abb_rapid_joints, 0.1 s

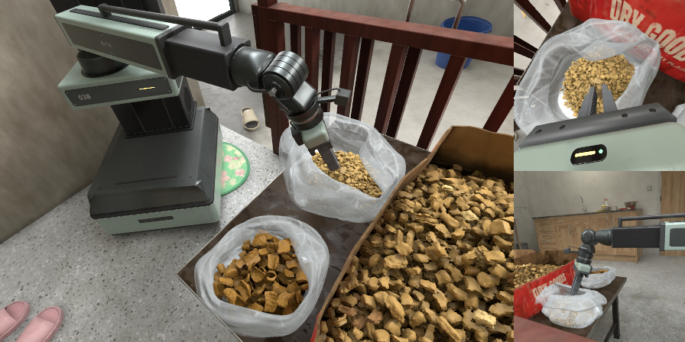R joints -51 153 15 -72 139, 479 622 84, 1 40 -92, 100 -2 0, 14. Torso joints 269. Camera 956 472 582, -69 -5 -72, 6 99 -12
MoveAbsJ [-50.6,153.0,15.0,-71.9,139.4], vmax, fine, tool0;
g_MoveTo 13.9;
Set_torso [269.4];

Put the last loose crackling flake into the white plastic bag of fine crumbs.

MoveAbsJ [-52.1,173.8,11.9,-75.3,141.3], vmax, fine, tool0;
g_MoveTo 11.3;
Set_torso [268.6];
